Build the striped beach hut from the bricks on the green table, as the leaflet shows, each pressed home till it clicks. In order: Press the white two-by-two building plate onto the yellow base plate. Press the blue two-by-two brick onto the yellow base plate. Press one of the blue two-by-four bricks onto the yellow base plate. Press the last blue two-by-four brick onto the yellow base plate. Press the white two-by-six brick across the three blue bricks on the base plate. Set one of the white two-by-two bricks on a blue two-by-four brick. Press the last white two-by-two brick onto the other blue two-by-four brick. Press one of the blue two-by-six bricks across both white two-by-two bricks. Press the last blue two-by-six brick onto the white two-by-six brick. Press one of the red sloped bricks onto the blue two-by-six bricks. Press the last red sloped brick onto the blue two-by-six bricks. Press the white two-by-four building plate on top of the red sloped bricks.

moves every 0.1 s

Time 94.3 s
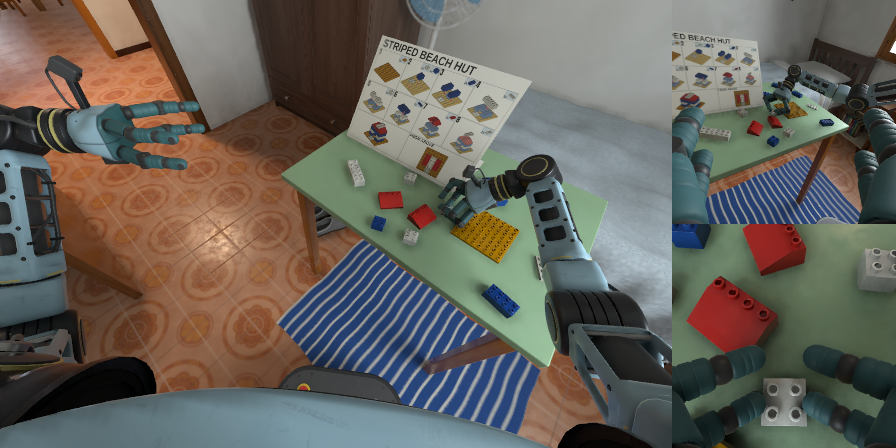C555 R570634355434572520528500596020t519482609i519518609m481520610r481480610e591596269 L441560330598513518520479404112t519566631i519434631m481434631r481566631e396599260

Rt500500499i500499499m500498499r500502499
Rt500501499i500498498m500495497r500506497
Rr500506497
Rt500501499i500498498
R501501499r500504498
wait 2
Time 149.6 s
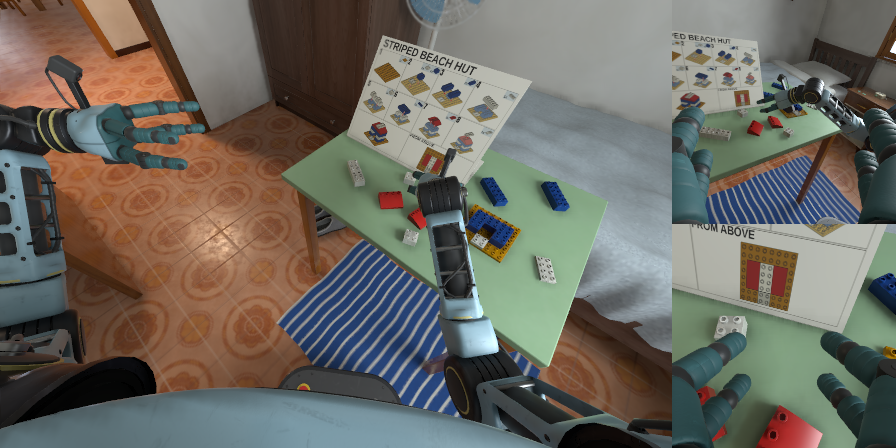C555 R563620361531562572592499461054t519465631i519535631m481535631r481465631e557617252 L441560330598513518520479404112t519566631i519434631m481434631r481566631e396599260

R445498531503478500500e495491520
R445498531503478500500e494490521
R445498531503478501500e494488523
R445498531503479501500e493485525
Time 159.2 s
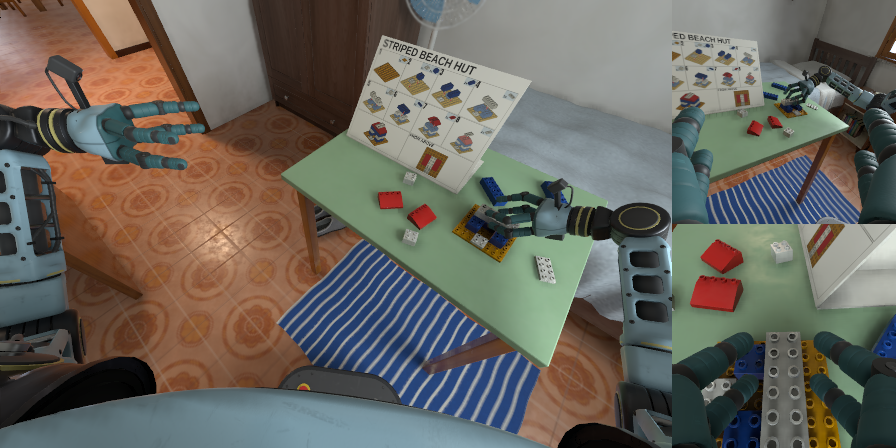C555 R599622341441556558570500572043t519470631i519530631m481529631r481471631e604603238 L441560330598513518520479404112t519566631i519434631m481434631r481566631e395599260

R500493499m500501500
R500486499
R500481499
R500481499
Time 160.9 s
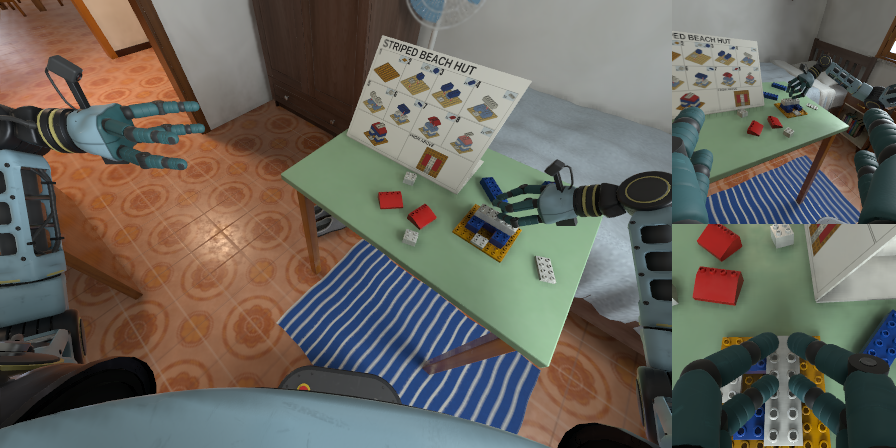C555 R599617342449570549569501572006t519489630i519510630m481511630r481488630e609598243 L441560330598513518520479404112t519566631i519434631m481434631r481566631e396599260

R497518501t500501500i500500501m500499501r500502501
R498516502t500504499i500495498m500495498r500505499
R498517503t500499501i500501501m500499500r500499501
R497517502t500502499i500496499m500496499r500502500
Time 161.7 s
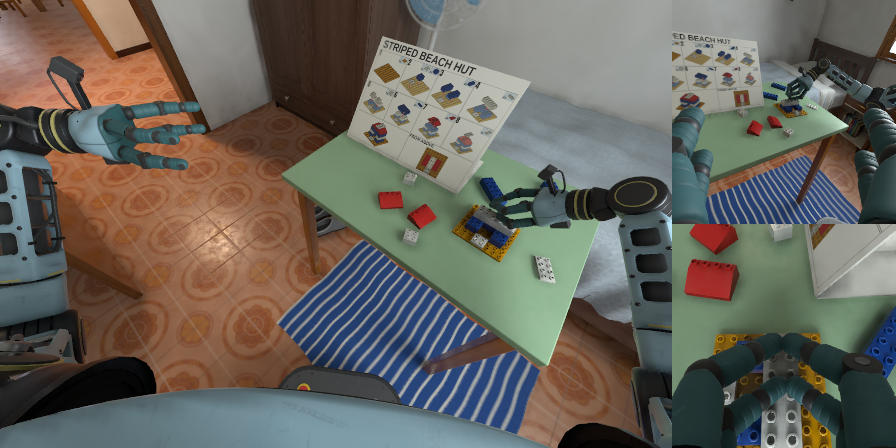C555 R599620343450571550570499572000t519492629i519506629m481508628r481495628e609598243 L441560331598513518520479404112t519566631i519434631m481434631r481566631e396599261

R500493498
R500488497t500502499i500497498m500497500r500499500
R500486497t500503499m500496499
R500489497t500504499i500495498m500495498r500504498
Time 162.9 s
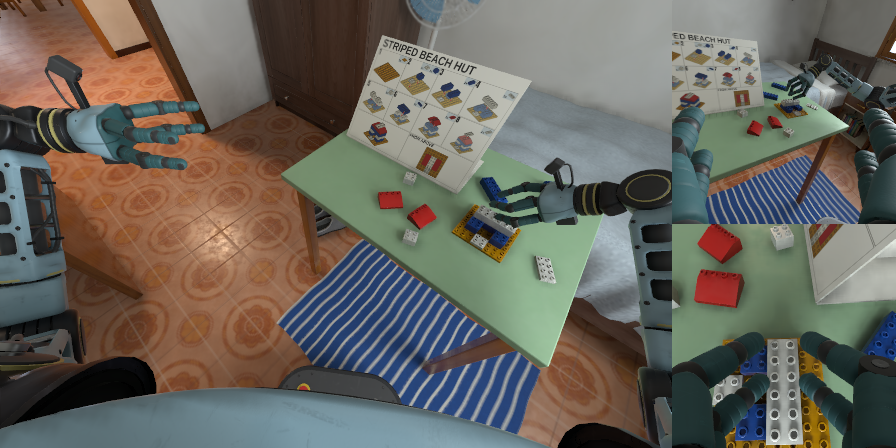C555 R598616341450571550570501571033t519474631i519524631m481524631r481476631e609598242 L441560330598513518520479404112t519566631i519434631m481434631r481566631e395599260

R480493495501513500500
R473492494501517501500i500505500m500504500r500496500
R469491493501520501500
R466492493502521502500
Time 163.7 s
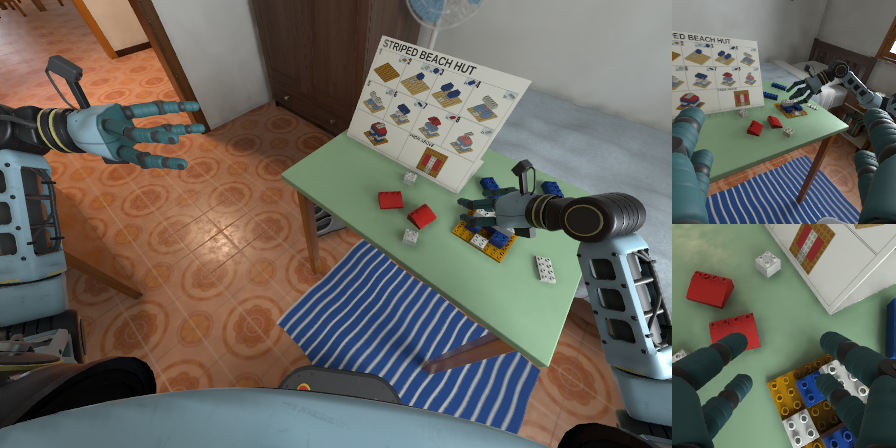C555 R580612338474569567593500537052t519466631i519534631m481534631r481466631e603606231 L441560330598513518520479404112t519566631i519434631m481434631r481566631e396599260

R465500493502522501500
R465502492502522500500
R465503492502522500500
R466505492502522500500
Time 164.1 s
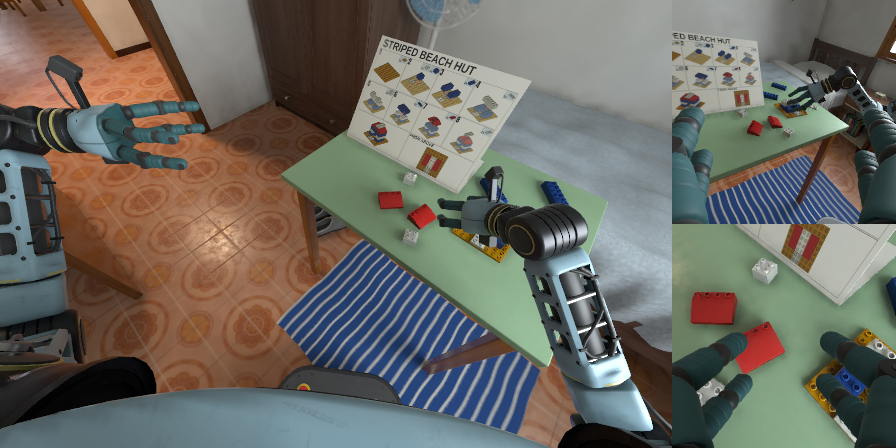C555 R568612336492567574599500511052t519466631i519534631m481534631r481466631e593613232 L441560330598513518520479404112t519566631i519434631m481434631r481566631e396599260

R466507492502522500500e465516509
R466509492502522500500e463514509
R466510492502522500500e461512510
R468511493502520499500
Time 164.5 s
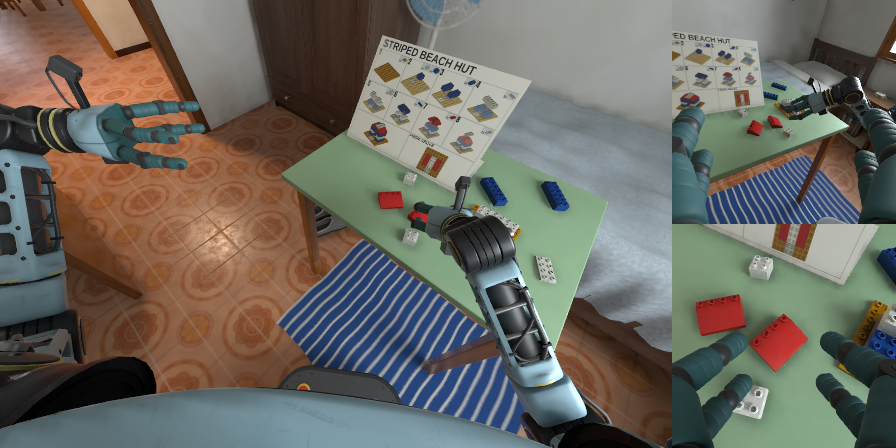C555 R555615333514565574598500481052t519466631i519534631m481534631r481466631e580618235 L441560330598513518520479404112t519566631i519434631m481434631r481566631e396599260

R472510494502518499500
R479508495501513499500
R486505496501509500500
hold
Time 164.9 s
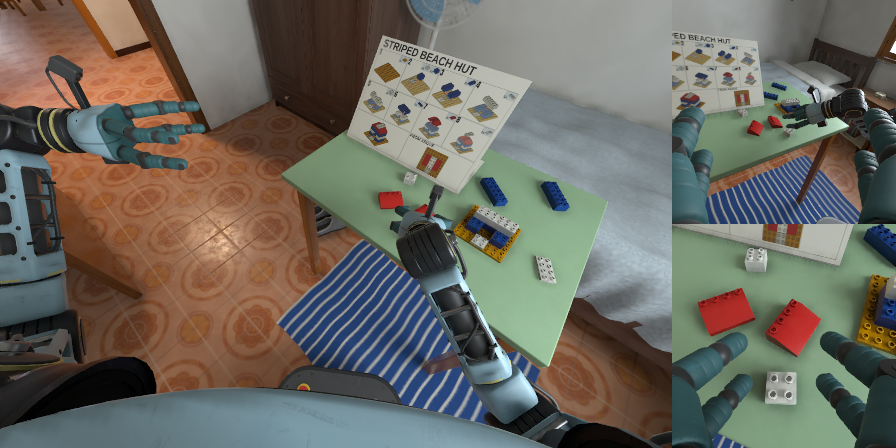C555 R547618331528564572593500464052t519466631i519534631m481534631r481466631e570620237 L441560330598513518520479404112t519566631i519434631m481434631r481566631e396599260

R498501498
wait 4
R501500499
hold
hold
R502504501500501500500
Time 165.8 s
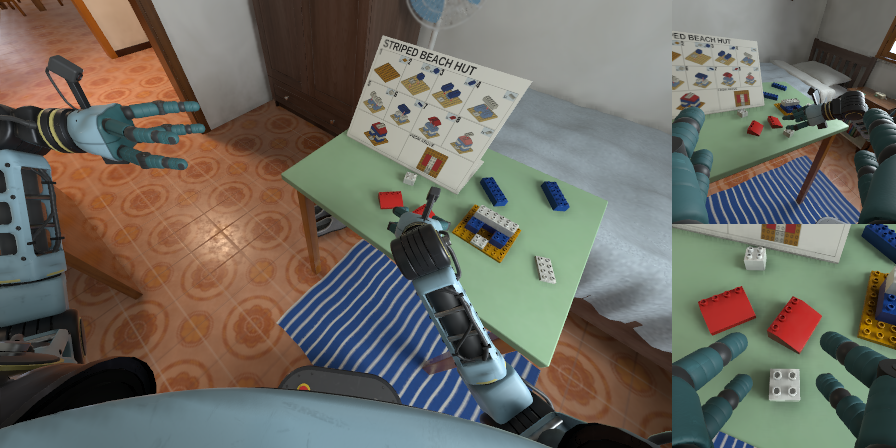C555 R547619331529564571593500463052t519466631i519534631m481534631r481466631e569620237 L441560330598513518520479404112t519566631i519434631m481434631r481566631e396599260

R503508502
R503515503
R503519503500501500500
R502521503e504500496
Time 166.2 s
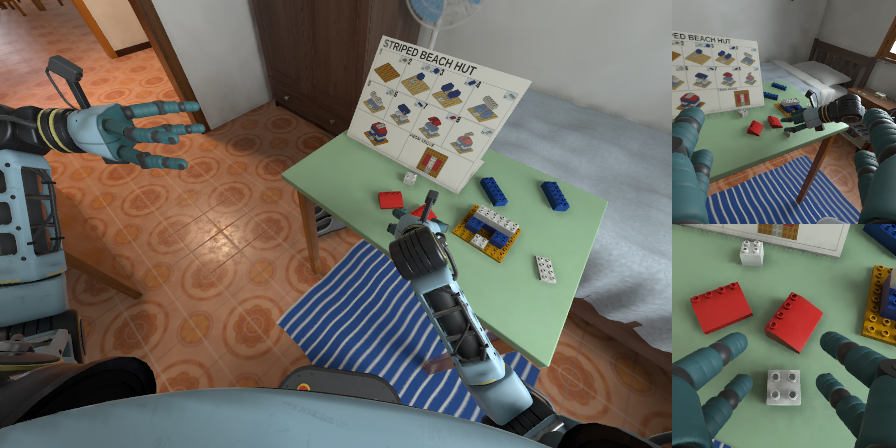C555 R547623332530564571592500462052t519466631i519534631m481534631r481466631e570620235 L441560330598513518520479404112t519566631i519434631m481434631r481566631e396599260

R502519502
R502514500
R501508499
R501504499
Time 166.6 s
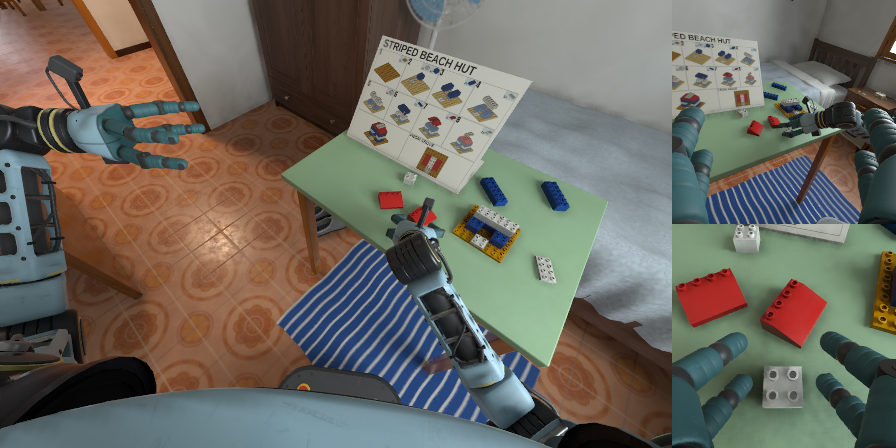C555 R548629333530564571592500461052t519466631i519534631m481534631r481466631e571620234 L441560330598513518520479404112t519566631i519434631m481434631r481566631e396599260

hold
hold
hold
Rt500506500i500494500m500494500r500506500
Rt500512500i500488500m500488500r500512500
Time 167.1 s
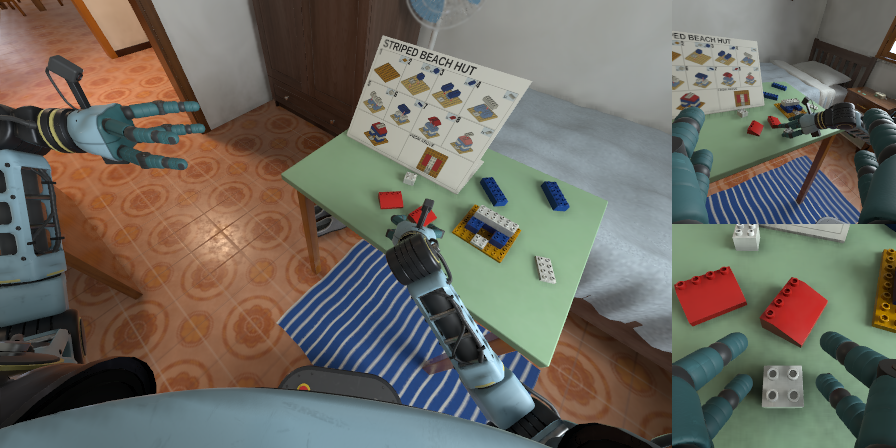C555 R548629333530564571592500461050t519467631i519533631m481533631r481467631e571620234 L441560330598513518520479404112t519566631i519434631m481434631r481566631e396599260

Rt500512500i500488500m500488500r500512500
Rt500502500i500497500m500496500r500503500
Rt500509498i500486496m500486496r500514496
Rt500503500i500495499m500494499r500505499
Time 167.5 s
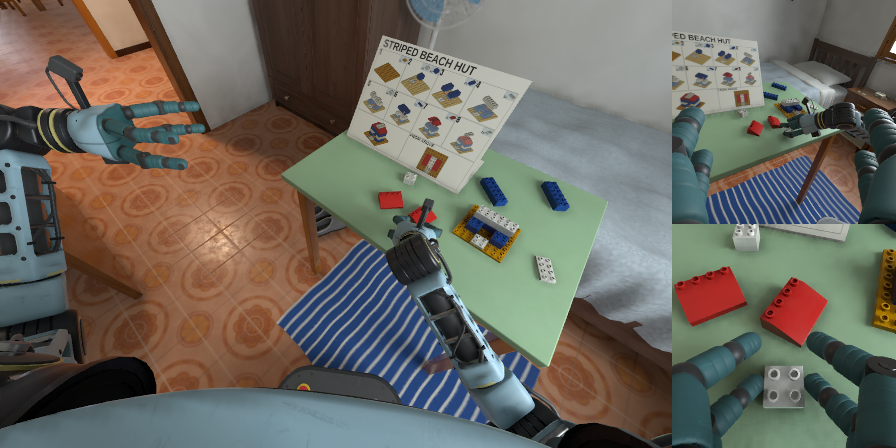C555 R548629333530564571592500461030t519477631i519523631m481522631r481477631e571620234 L441560330598513518520479404112t519566631i519434631m481434631r481566631e396599260

Rt500512496i500483494m500483494r500518494
Rt500515494i500477490m500472488r500528488
R501499499
R501496499t500492504i500512505m500499501r500501501
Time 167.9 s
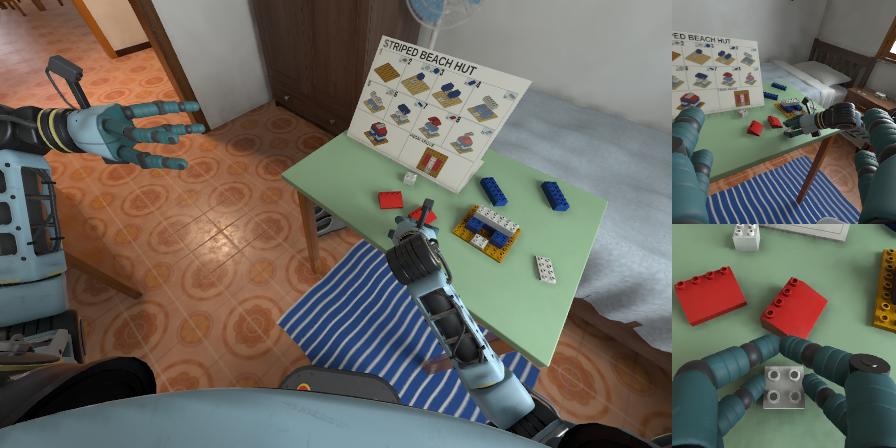C555 R548629333530564571592500461000t519491626i519504624m481521631r481479630e571620234 L441560330598513518520479404112t519566631i519434631m481434631r481566631e396599260

R502492499500501500500
R508487499500502500500r500502501
R517484498500504500500m500497500
R531484497500506500500i500503501m500496499r500504499
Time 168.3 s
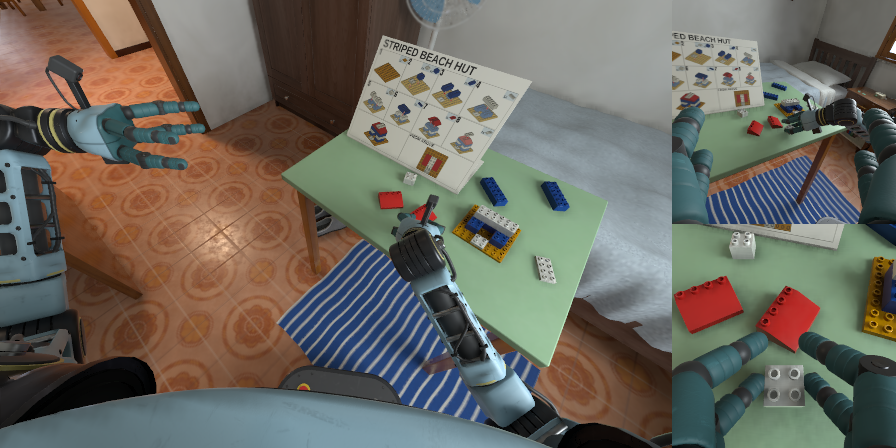C555 R550626333531564570591500459022t519481631i519519631m481523632r481477632e571620235 L441560330598513518520479404112t519566631i519434631m481434631r481566631e396599260

R544485495500508500500e515497498
R555488494500510500500m500495499r500505499e520496496
R561490494500512500500r500505499e521496495
R563491494500513500500e519496494
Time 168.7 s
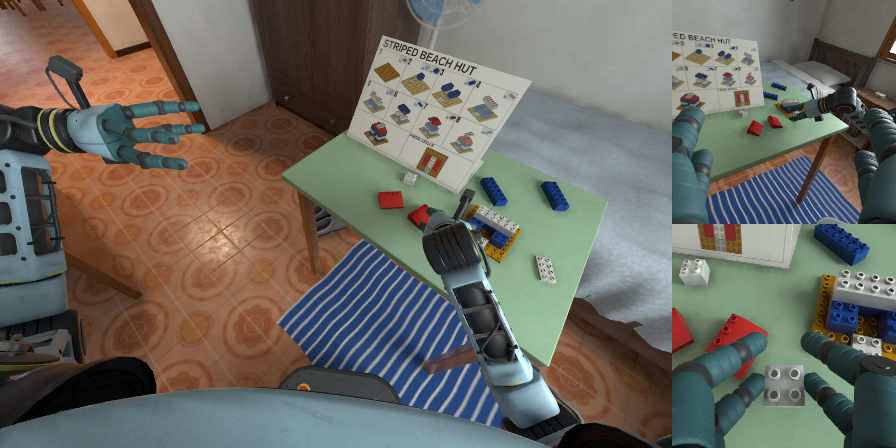C555 R567621331538564566587500450024t519480631i519520631m481522632r481478632e577619233 L441560330598513518520479404112t519566631i519434631m481434631r481566631e396599260

R564492493500513499500m500494498r500506498e517495495
R563492493500513499500e516495495
R560493493500512499500e515495496
R551497494500511500500m500493498r500507498e512496497
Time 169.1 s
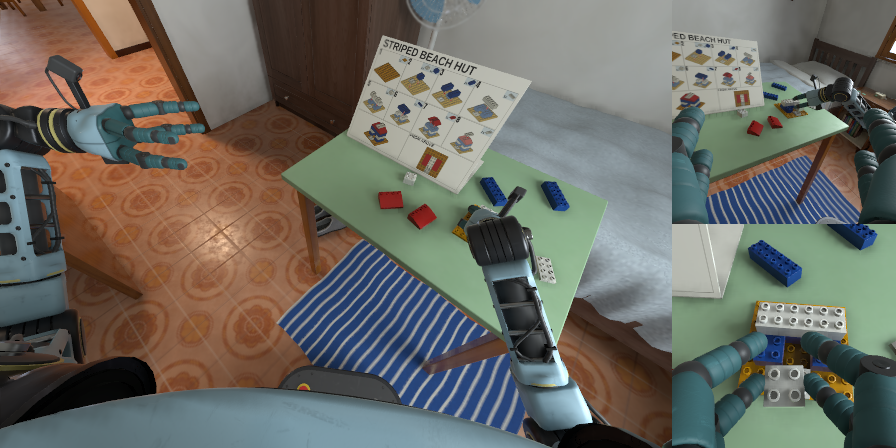C555 R589618329548564560578500438024t519480631i519520631m481522632r481478632e582618231 L441560330598513518520479404112t519566631i519434631m481434631r481566631e396599260

R540501495500509500500e509497497
R526504497
R514505498500503499500m500492498r500508498
hold
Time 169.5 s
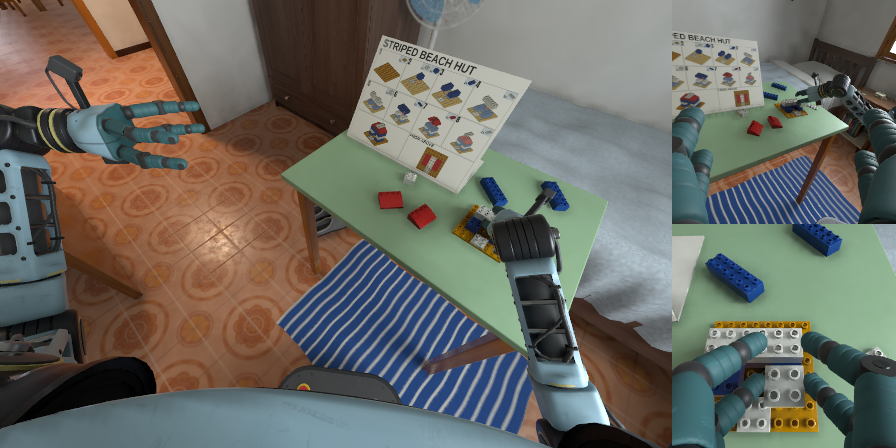C555 R599619328552565556573500432024t519480631i519520631m481522632r481478632e585617230 L441560330598513518520479404112t519566631i519434631m481434631r481566631e396599260

hold
Rm500491497r500509497
hold
hold
Rm500490497r500509497
Rr500510497
hold
R500499499
Rm500489497r500511497
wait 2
R502501501m500488497
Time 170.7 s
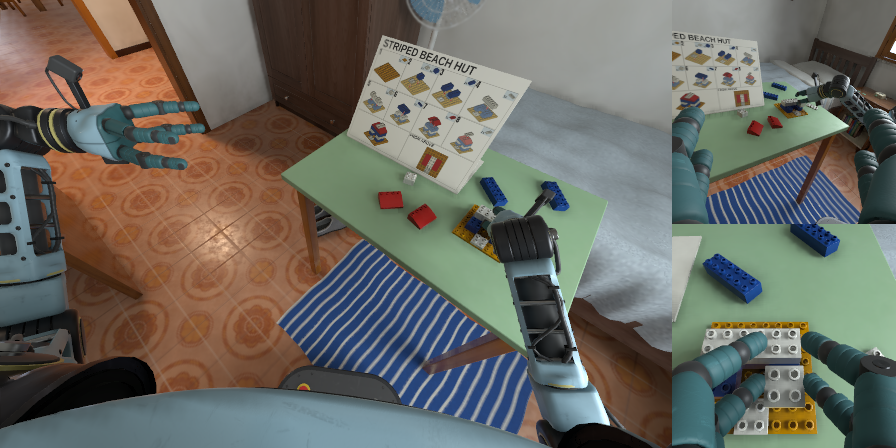C555 R600620328553564556573500431024t519480631i519520631m481522631r481478631e585617230 L441560330598513518520479404112t519566631i519434631m481434631r481566631e396599260

R504502503r500512497
R506503504
R506503504
R504503503m500487496r500513496
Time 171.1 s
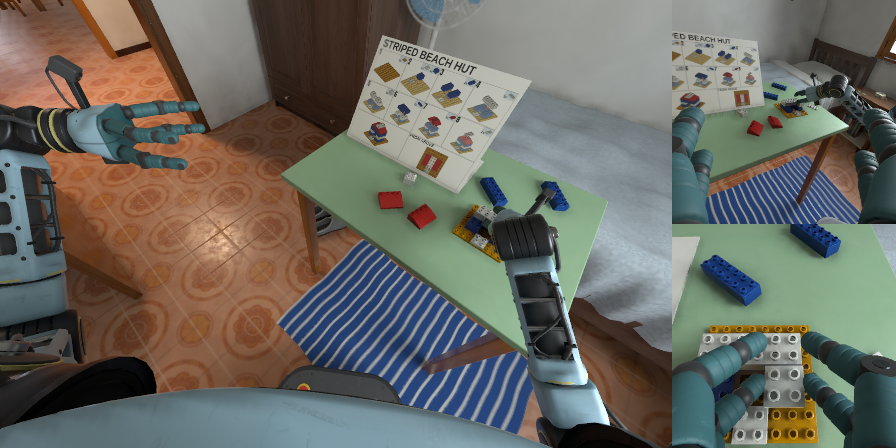C555 R601620330553564556573500431024t519480631i519520631m481522631r481479631e585617231 L441560330598513518520479404112t519566631i519434631m481434631r481566631e396599260

R502502501
R500503500
R500503499
R500504499m500486496r500514496
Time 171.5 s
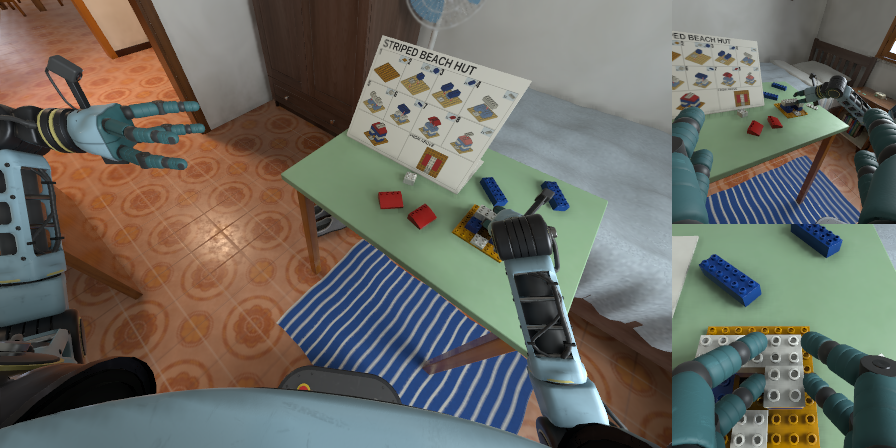C555 R602621330553564556573500431024t519480631i519520631m481522631r481479631e585617231 L441560330598513518520479404112t519566631i519434631m481434631r481566631e396599260

hold
hold
hold
R501504499m500485495
R501507500r500515495
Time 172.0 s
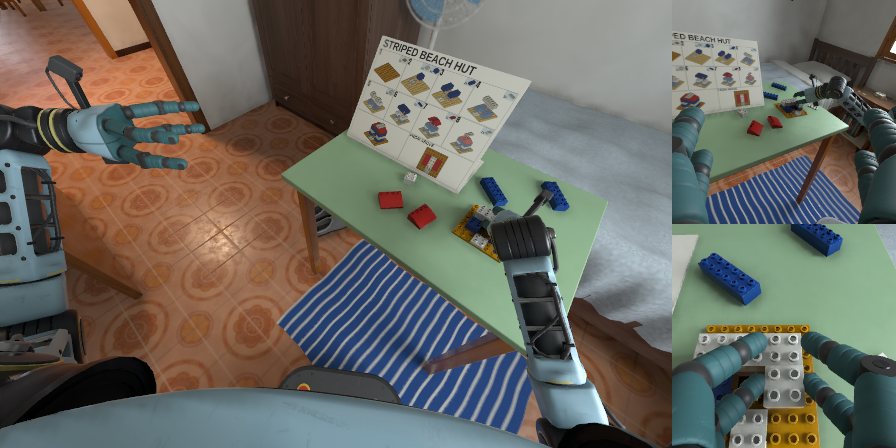C555 R602622330553564556573500431024t519480631i519520631m481521631r481479631e585617230 L441560330598513518520479404112t519566631i519434631m481434631r481566631e396599260

R502509500
R502510500m500485495
R502509500
R501506500
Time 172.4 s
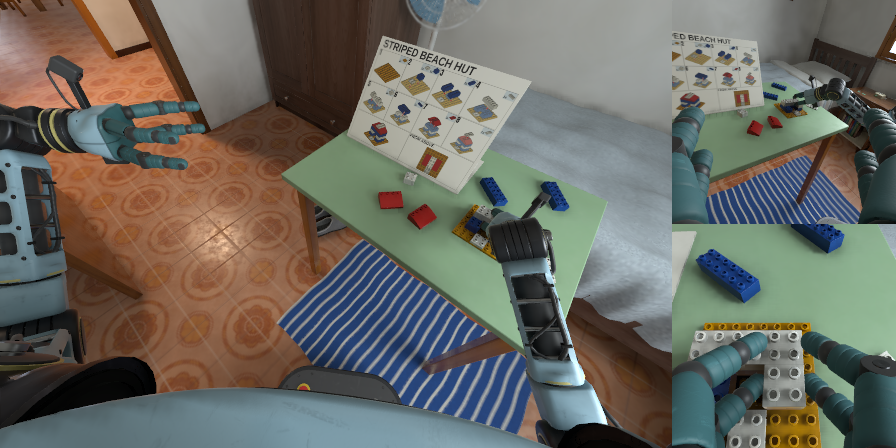C555 R602624331553564556573500432024t519480631i519520631m481521631r481479631e585617230 L441560331598513518520479404112t519566631i519434631m481434631r481566631e396599261

R501502499m500484495r500516495
R500498499
R500496498
R500496499
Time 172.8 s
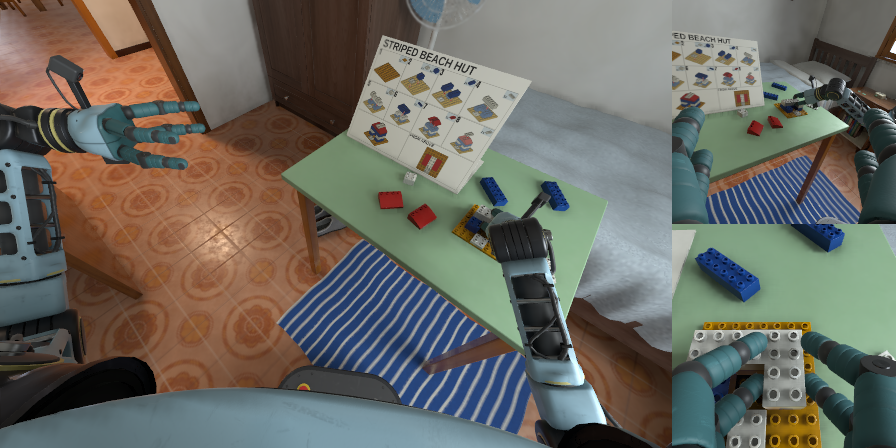C555 R602624331553564556573500431024t519480631i519520631m481521631r481479631e584617230 L441560331598513518520479404112t519566631i519434631m481434631r481566631e396599260

R500496499r500517495
R500497499
Rm500483495
Rm500483494r500517494
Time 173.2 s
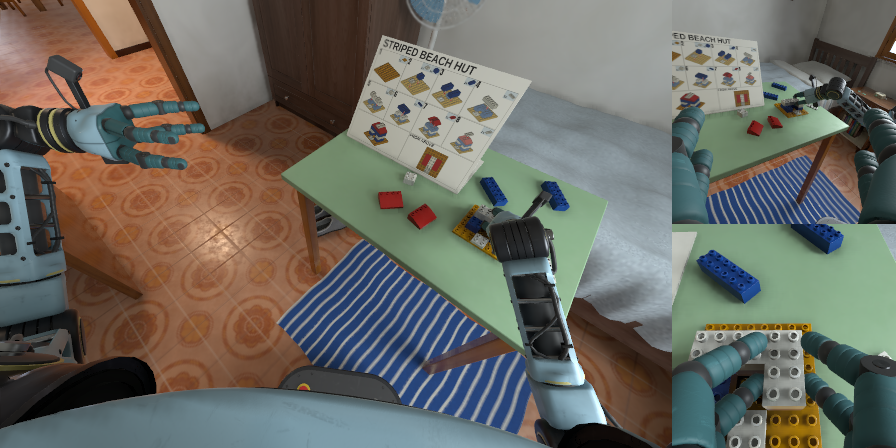C555 R602623330553564556573500431024t519480631i519520631m481521631r481479632e584617230 L441560330598513518520479404112t519566631i519434631m481434631r481566631e396599260

hold
Rt500494500i500505500m500488495r500512495
Rt500490500i500510500m500493496r500507496
Ri500509500m500495497r500505496
Rm500496497r500504497
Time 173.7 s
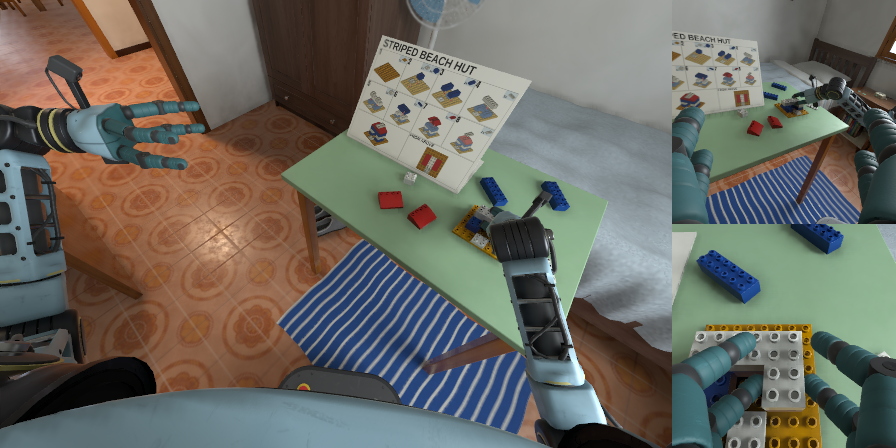C555 R602623330553564556573500431041t519471631i519528631m481522630r481478630e584617230 L441560330598513518520479404112t519566631i519434631m481434631r481566631e396599260

Rm500498498r500503498
Rm500499499r500502499
Rm500500499r500501499
Rm500501500r500499499
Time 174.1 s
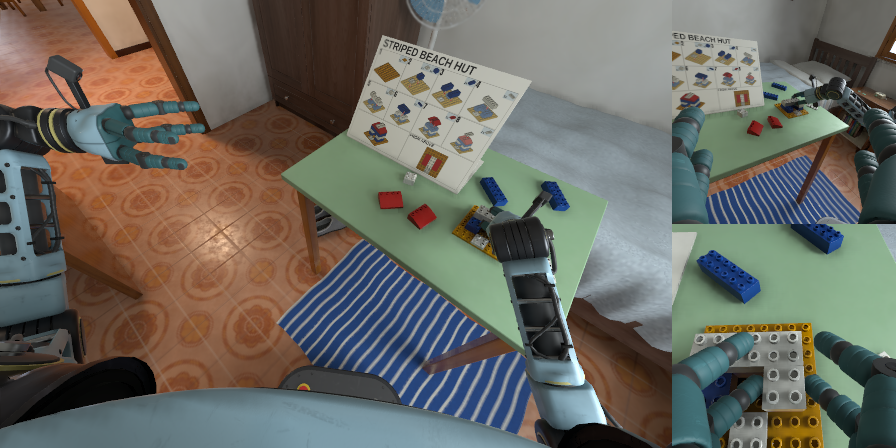C555 R602623330553564556573500431043t519470631i519530631m481523629r481477629e584617230 L441560330598513518520479404112t519566631i519434631m481434631r481566631e396599260

Rm500502501r500498500
Rm500503501r500497501
Rm500505502r500496502
Rm500505501r500495502
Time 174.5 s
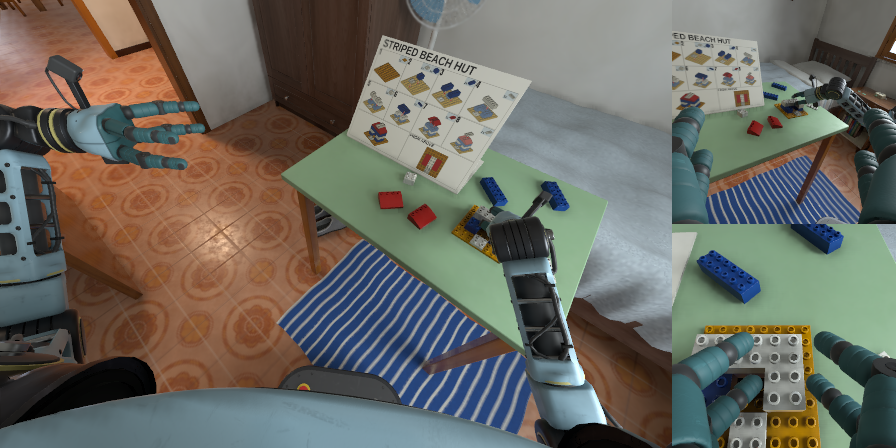C555 R602623330553564556573500431043t519470631i519530631m481527631r481474630e584617230 L441560330598513518520479404112t519566631i519434631m481434631r481566631e396599260

hold
hold
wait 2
R500496499t500496500i500504500m500505501r500495500
R500492500
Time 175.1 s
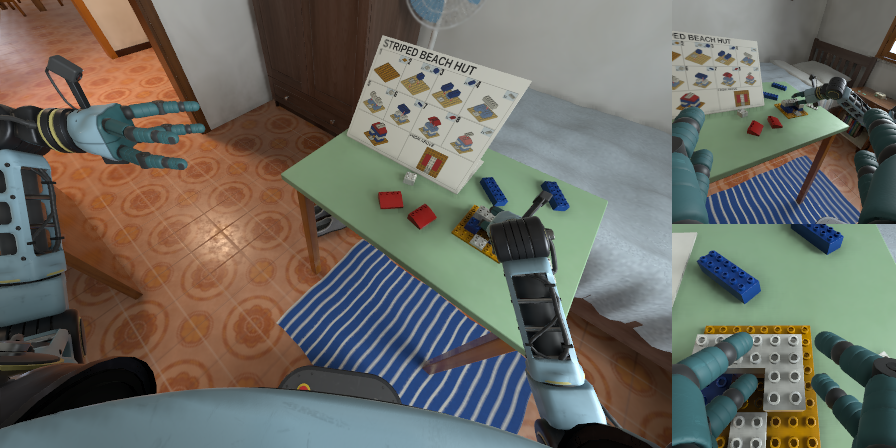C555 R601622330553564556573500432046t519469631i519531631m481531631r481469631e584617230 L441560330598513518520479404112t519566631i519434631m481434631r481566631e396599260

R497484503m500504500e503498511
R493477508500499500500e503497519
R486470516500497500500t500499500e500495530
R479467525500495501500i500501500e495494540
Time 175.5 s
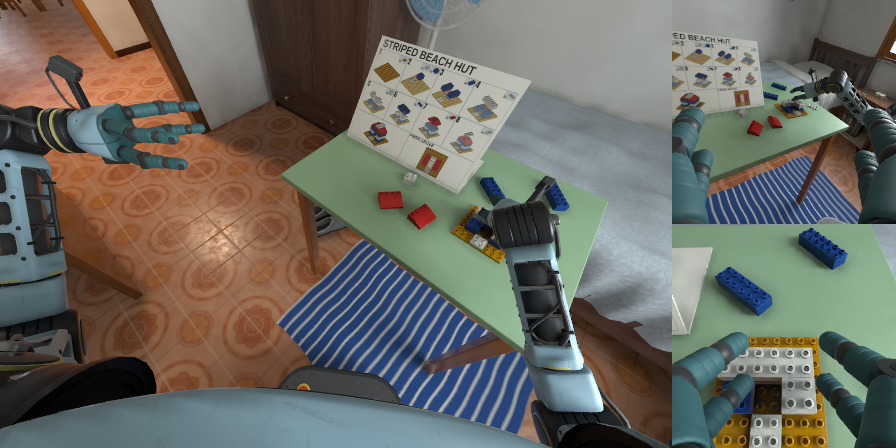C555 R598614334552564557574499433051t519466631i519533631m481534631r481467631e585616236 L441560330598513518520479404112t519566631i519434631m481434631r481566631e396599260

R471468533500494501500e490492547
R466471539500493500500e487490549
R463477543500492500500e484488547
R461483545501492500500e482487544
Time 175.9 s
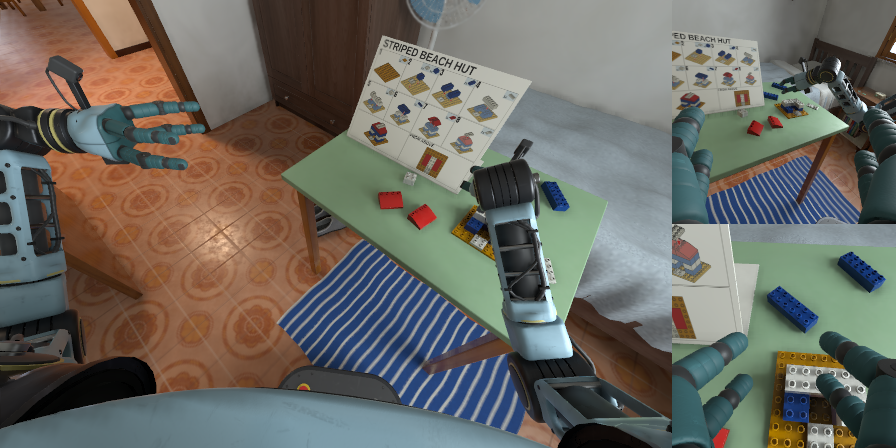C555 R588606346548565559578499438051t519466631i519534631m481534631r481467631e581613252 L441560330598513518520479404112t519566631i519434631m481434631r481566631e396599260

R460491546501491501500e480486539
R459498546501491501500e479486534
R459506546501491500500
R460513545501491500500
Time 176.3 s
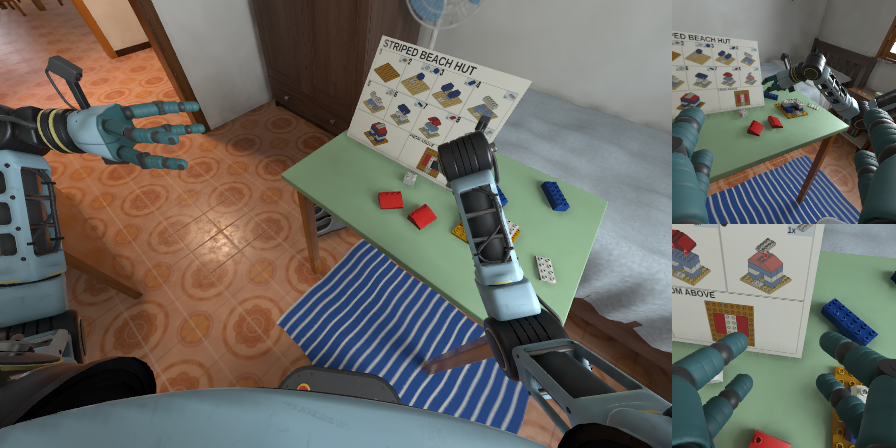C555 R572605364541565564585499447052t519466631i519534631m481534631r481467631e574608265 L441560330598513518520479404112t519566631i519434631m481434631r481566631e396599260

R461520544501491500500
R463525541501491501500
R466528536501492501500
R472528531501493501500
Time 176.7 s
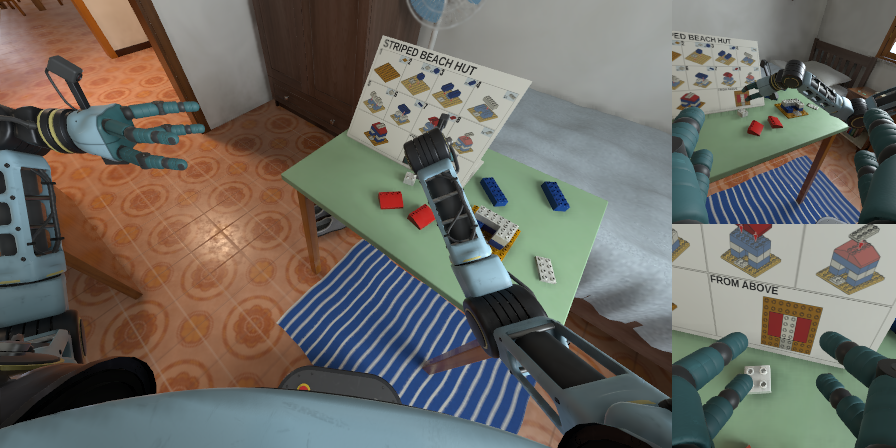C555 R560613378535565568589499454052t519466631i519534631m481534631r481466631e566603272 L441560330598513518520479404112t519566631i519434631m481434631r481566631e396599260

R479523522501495501500
R487517514
R494509506501498501500
hold
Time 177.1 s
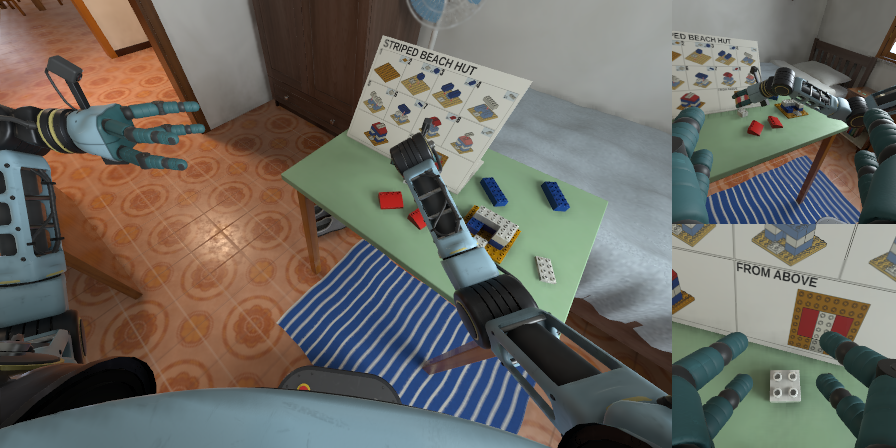C555 R555618384533564569590500457052t519466631i519534631m481534631r481466631e562601275 L441560330598513518520479404112t519566631i519434631m481434631r481566631e396599260

R500501499
hold
hold
R501504500
R502508501
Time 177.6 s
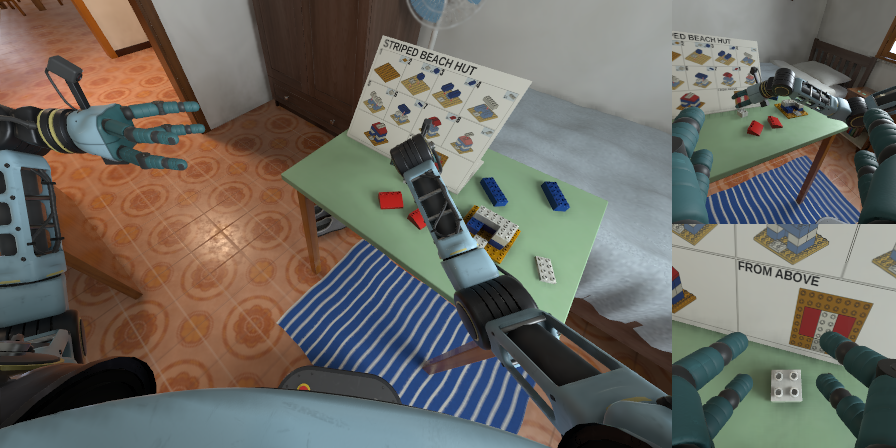C555 R555619384532564569591500458052t519466631i519534631m481534631r481466631e562601275 L441560330598513518520479404112t519566631i519434631m481434631r481566631e396599260

R503515502
R504519502
R503521502e503501499
R502519501e503501499
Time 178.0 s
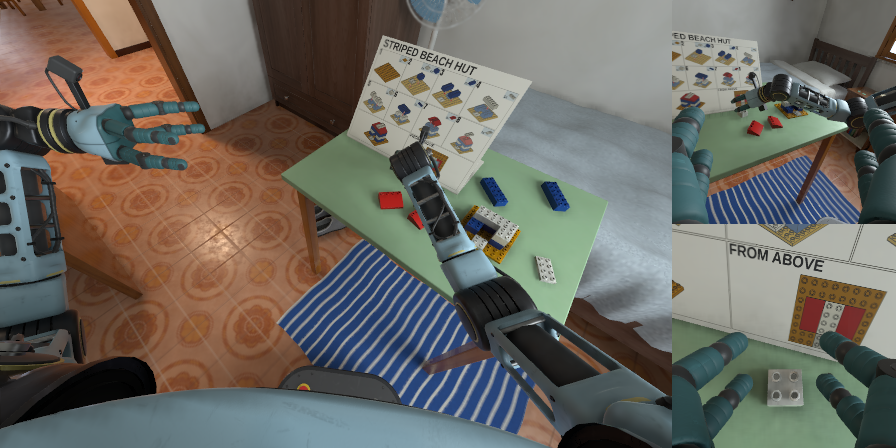C555 R556625385532564569591500458052t519466631i519534631m481534631r481466631e562601274 L441560330598513518520479404112t519566631i519434631m481434631r481566631e396599260

R501513500e503500499
R502508499500499500500e501500499
R501503499
hold
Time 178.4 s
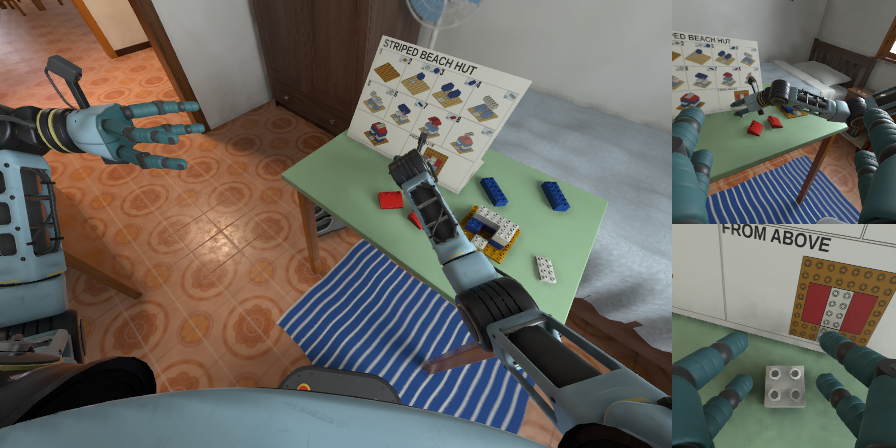C555 R556629385532564570591500458052t519466631i519534631m481534631r481466631e562602274 L441560330598513518520479404112t519566631i519434631m481434631r481566631e396599260

hold
hold
Rt500512500i500488500m500488500r500512500
hold
R501500499t500512500i500488500m500488500r500512500
